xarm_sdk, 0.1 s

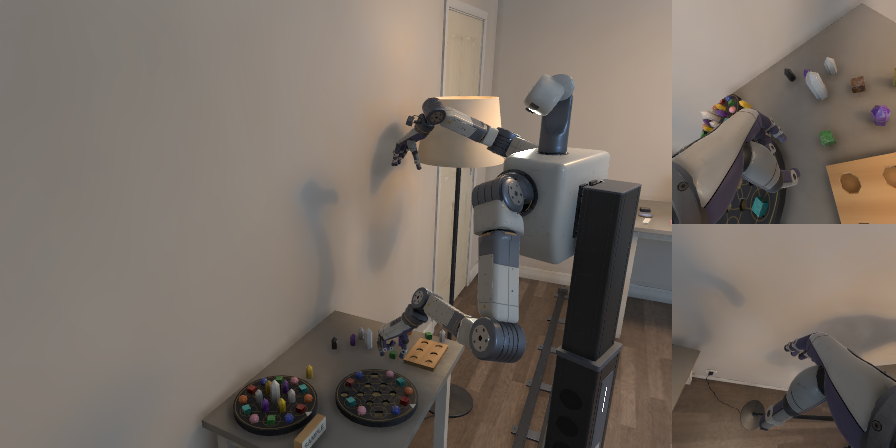R 605 -54 572, 0 0 -100, 100 0 0, 96, tips 15 -12 123, 21 106 124, 4 106 125, -13 107 122, -28 104 102. L 344 299 55, -1 0 -100, -83 -56 0, 28, tips 15 -17 125, 15 -77 125, 7 -43 74, -10 -40 66, -21 -39 59. Camera -529 1269 886, 72 -62 -30, -66 -75 -2
right.set_servo_cartesian([605.2, -53.9, 572.2, 180.0, 0.0, 90.0])
right.set_gripper_position(850)
right.move_thumb(15.0, -12.0, 123.1)
right.move_index(21.1, 105.6, 124.2)
right.move_middle(4.0, 106.3, 125.3)
right.move_ring(-12.5, 106.7, 121.6)
right.move_little(-28.1, 104.4, 102.2)
left.set_servo_cartesian([344.2, 299.3, 54.9, 179.8, 0.3, -56.1])
left.set_gripper_position(252)
left.move_thumb(14.9, -16.7, 124.6)
left.move_index(15.2, -76.8, 125.5)
left.move_middle(6.7, -43.5, 73.6)
left.move_ring(-9.6, -39.9, 65.5)
left.move_little(-21.5, -39.3, 59.4)

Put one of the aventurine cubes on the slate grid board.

right.set_servo_cartesian([605.4, -53.9, 572.1, 180.0, 0.0, 89.9])
left.set_servo_cartesian([371.2, 264.7, 49.0, 179.8, 0.3, -66.1])
left.set_gripper_position(256)
left.move_thumb(15.0, -16.7, 124.5)
left.move_index(15.2, -76.2, 125.5)
left.move_middle(6.7, -43.5, 73.8)
left.move_ring(-9.6, -39.9, 64.8)
left.move_little(-21.3, -39.3, 59.5)
